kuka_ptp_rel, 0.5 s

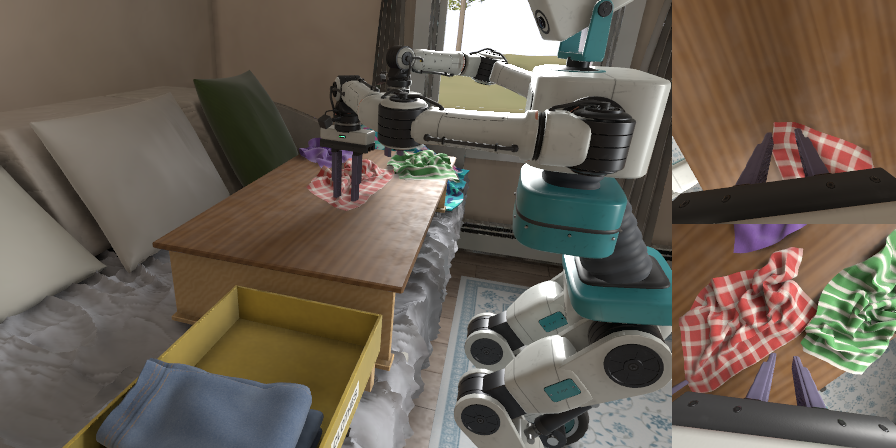R joints 105 51 -95 97 -80 95 -87, 476 -266 850, 0 1 -100, -73 -68 0, 30. L joints 90 1 -85 58 87 -94 136, 539 -16 791, 0 0 -100, 98 -20 0, 40. Torso joints 202. Base. Camera 193 1060 1184, 30 -87 -39, -94 -33 2

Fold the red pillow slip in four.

R: PTP_REL {A1 0.01, A2 0.06, A3 0.00, A4 0.05, A5 0.00, A6 -0.01, A7 0.00}
L: PTP_REL {A1 -1.50, A2 -1.29, A3 -0.75, A4 -3.32, A5 -1.38, A6 1.92, A7 -8.26}
